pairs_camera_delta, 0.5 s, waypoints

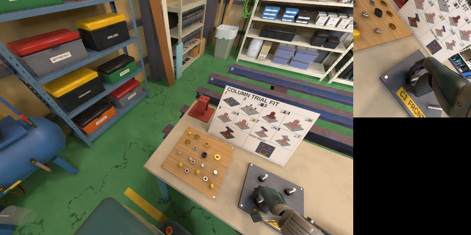R 348 358 579, 4 66 75, 20 -74 64, 26, tips 15 25 124, 24 65 125, 7 67 126, -10 43 56, -22 42 51. Base. Head 32 48. Camera 1559, 0 -67 -74

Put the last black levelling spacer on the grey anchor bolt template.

position x=+0 y=+0 z=+0 grip=+18 thumb thumb_x=+0 thumb_y=-8 thumb_z=+0 index index_x=-1 index_y=+11 index_z=+0 middle middle_x=+0 middle_y=+10 middle_z=-1 ring ring_x=+0 ring_y=-2 ring_z=+9 little little_x=+1 little_y=-2 little_z=+7
